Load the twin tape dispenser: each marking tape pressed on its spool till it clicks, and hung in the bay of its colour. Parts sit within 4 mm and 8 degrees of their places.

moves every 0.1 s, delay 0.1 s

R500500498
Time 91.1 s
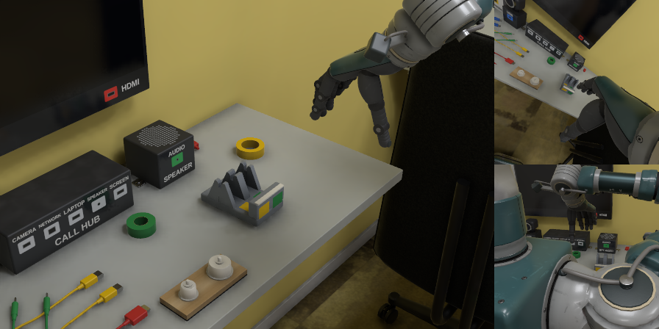C532 R538620468500600500427501569096t515488623i521606624m504606625r487607622l472604602e615578510

B502504506
B506514520
B512528538
B516539554
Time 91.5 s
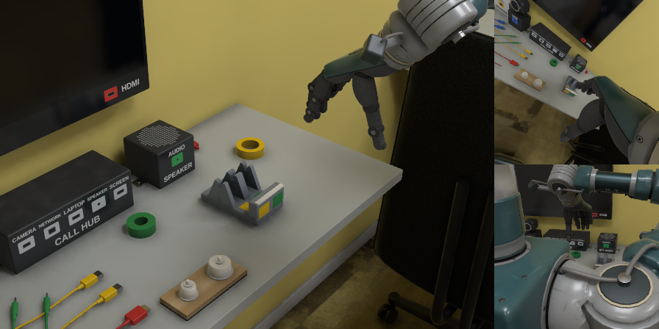C532 R530619461500600499424501565096t515488623i521606624m504606625r487607622l472604602e603578506

B518546563
B518546563
B516540555
B512529540
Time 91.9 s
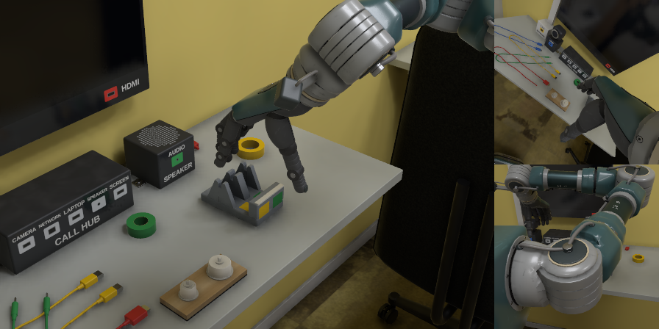C532 R500620432501600500414501550096t515488623i521606624m504606625r487607622l472604602e566578491

B506515522
hold
hold
R502499502
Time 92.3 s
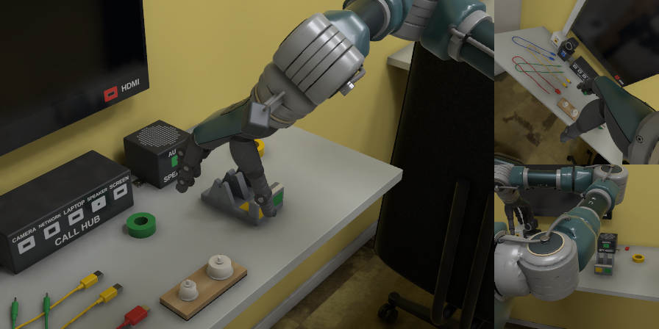C532 R497619426500600500412501547096t515488623i521606624m504606625r487607622l472604602e560578487

hold
hold
hold
hold
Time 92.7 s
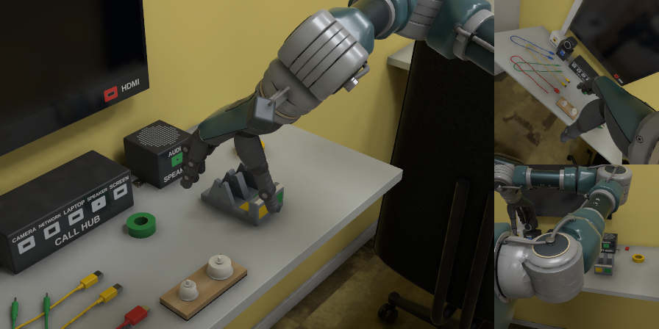C532 R496620426501600500412501547096t515488623i521606624m504606625r487607622l472604602e559578487

hold
hold
R500502498
R500507498e500508500
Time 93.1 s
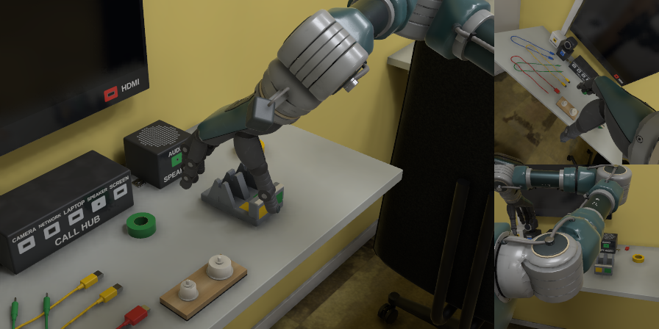C532 R496620426500600499412501547096t515488623i521606624m504606625r487607622l472604602e559578487

R500514498e500515500
R501520499e500521501
R501523499e500522501
R501524498e500522501
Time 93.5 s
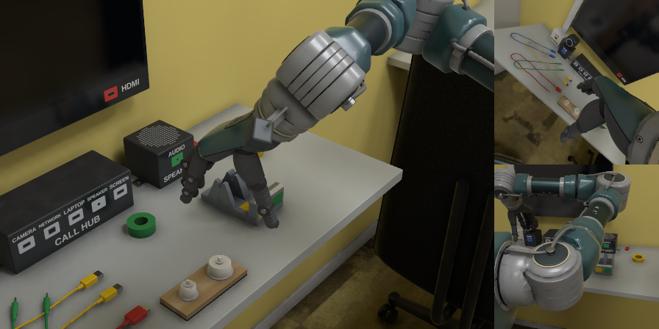C532 R496628426501600499412501547096t515488623i521606624m504606625r487607622l472604602e559586487

R500520498e500520500
R500518498e500520500
R500519499e501521500
R500521499e501522501
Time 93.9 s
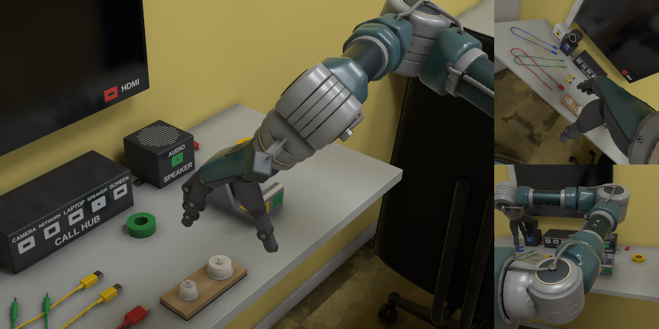C532 R496636426501600499412501547096t515488623i521606624m504606625r487607622l472604602e559594487

R500521499e501522501
R501521499e500523501
R501519498e500521500
R501520498e500521500
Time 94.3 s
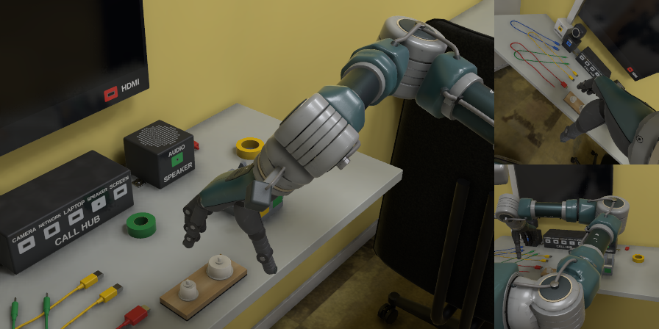C532 R496645426501600499412501547096t515488623i521606624m504606625r487607622l472604602e559603487

R500520498e500521500
R500519499e501521501
R500516499e501520500
R501511499e501515500
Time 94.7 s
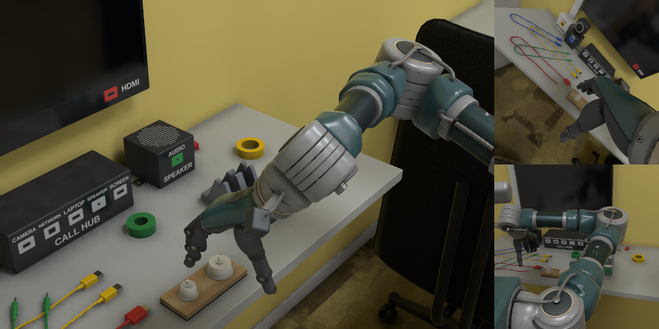C532 R496653426501600499412501547096t515488623i521606624m504606625r487607622l472604602e559611487

hold
hold
hold
hold
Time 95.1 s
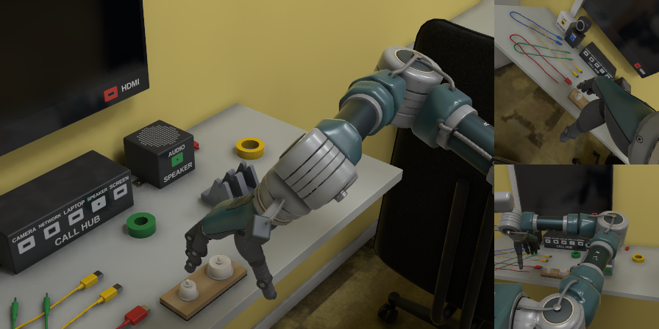C532 R496654426501600500412501547096t515488623i521606624m504606625r487607622l472604602e559613487

hold
R501502504
R501502511501501499500
R502504523502502499500
R502505534503502498500
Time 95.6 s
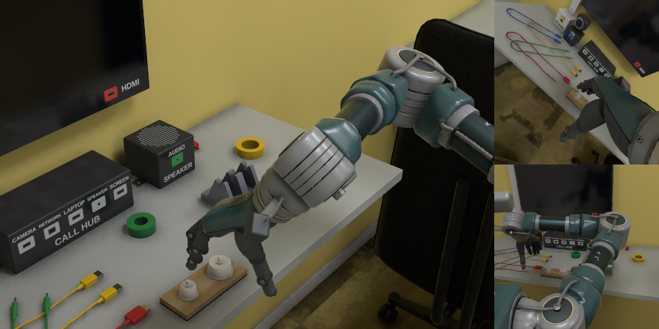C532 R496655431501600501412501548096t515488623i521606624m504606625r487607622l472604602e562614489

R503507545503503497500
R503507551504504497500
R503507553504504497500
R503507553504504497500
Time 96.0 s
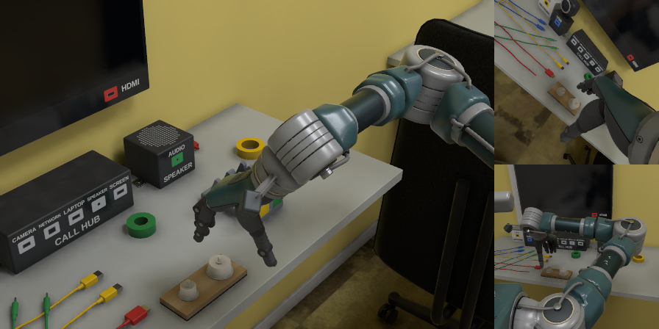C532 R497658452506600505415502552096t515488623i521606624m504606625r487607622l472604602e573617497

R503507554504504497500
R503506554505504497500
R503506554505504497500
R503506553505504497500
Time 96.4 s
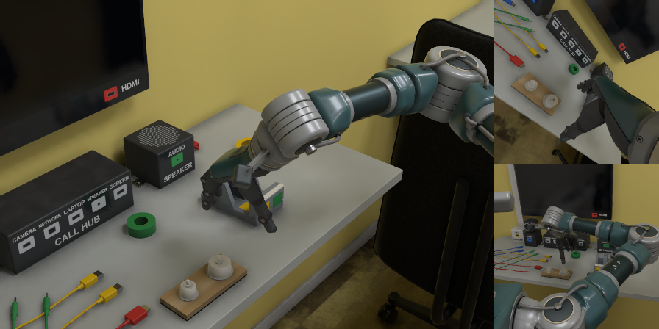C532 R498661475511599511418503557096t515488623i521606624m504606625r487607622l472604602e583620502

R503506553504504497500
R503505554504504497500
R504506554505504497500
R503506553505504497500
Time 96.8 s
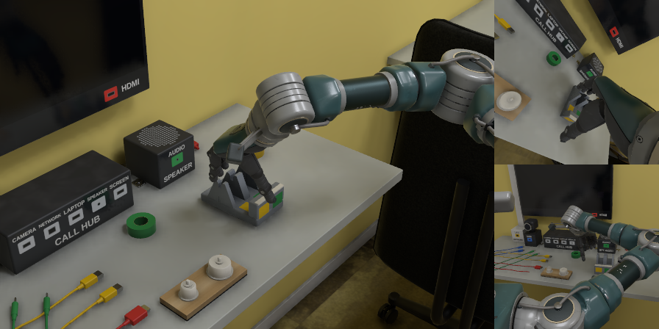C532 R499664499516597516422503562096t515488623i521606624m504606625r487607622l472604602e590622505

R503506553505504497500
R503506554504504497500
R504506554504504498500
R503507553504504498500
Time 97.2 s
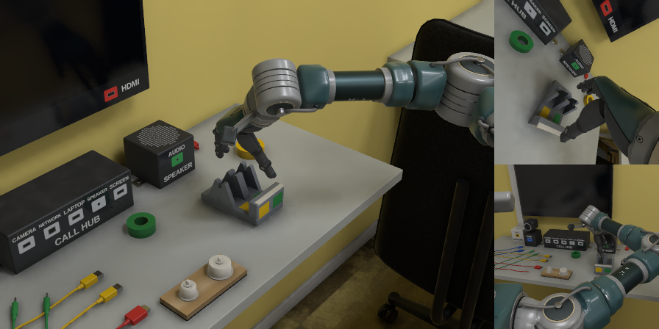C532 R500667522521596520425503567096t515488623i521606624m504606625r487607622l472604602e592624506

R503509553505504498500
R503510552504503498500
R503511549503503498500
R503510545503502498500
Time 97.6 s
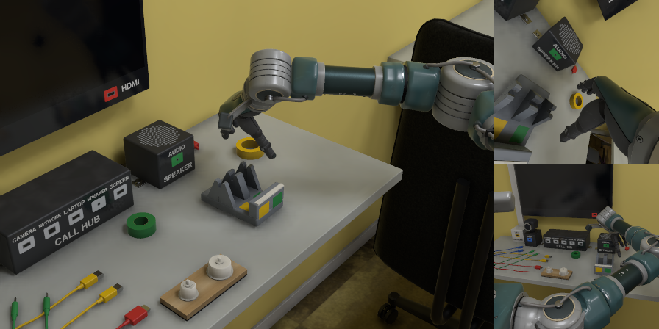C532 R501671545526594523429502570096t515488623i521606624m504606625r487607622l472604602e590626505

R502509537503501499500
R501507528503501499500
R501504518
R501502510501501500500
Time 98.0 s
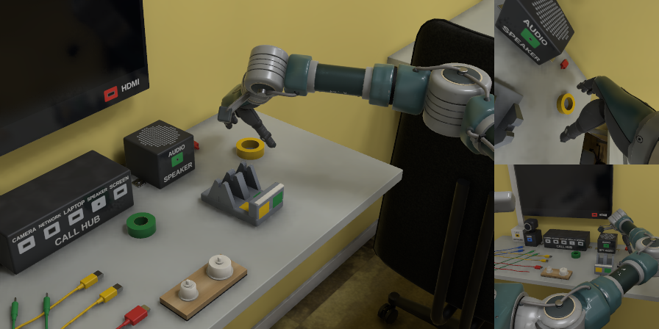C532 R502674558528593525430501572096t515488623i521606624m504606625r487607622l472604602e586628505

hold
R500500500
hold
hold
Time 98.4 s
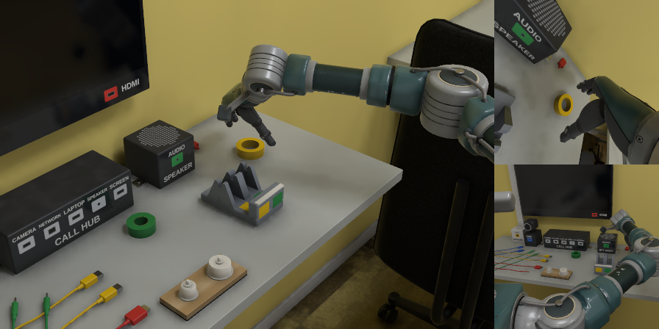C532 R501675559528593525431501572096t515488623i521606624m504606625r487607622l472604602e585628504

R501499498
hold
Rt502512501i500499500m500487500r498517493l496509494
Rr498520491l495507495
Rt502510501i500498500r498518492l495507495
Ri500495501l496508493
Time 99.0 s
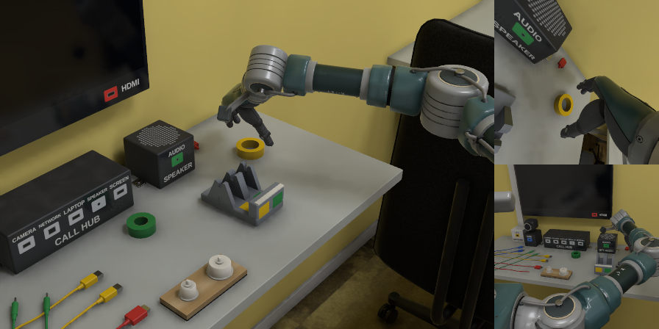C532 R502675559528593526431501572086t517499624i521604624m504595625r486623615l468611598e586628504

Ri500493501
Ri500493501
Ri500494500
Ri500496500
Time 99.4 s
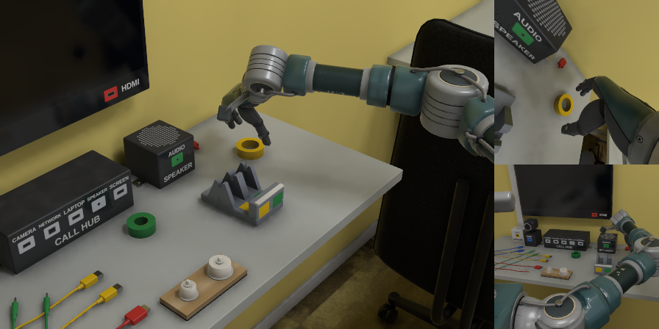C532 R502675559528593525431501572080t517500625i521597625m504594625r485628613l465618592e586628504

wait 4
R501498498
R501498497
hold
hold
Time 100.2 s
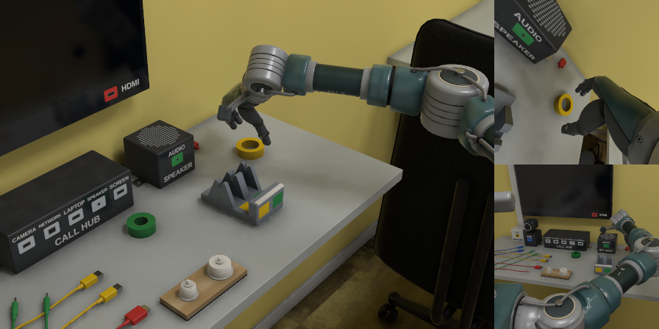C532 R502674559528593525431501572078t517500625i521594625m504594625r485628613l465618591e586628504

hold
R500502501
R500506503
R500513507
R500517509
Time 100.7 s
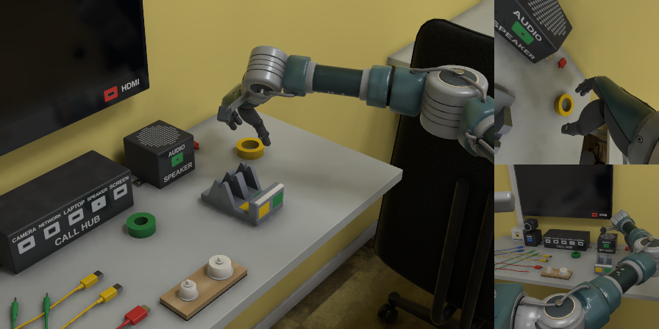C532 R502676560528593525431501572078t517500625i521594625m504594625r485628613l465618591e585629504

R500519507
R500518503
R500514501
R501509499
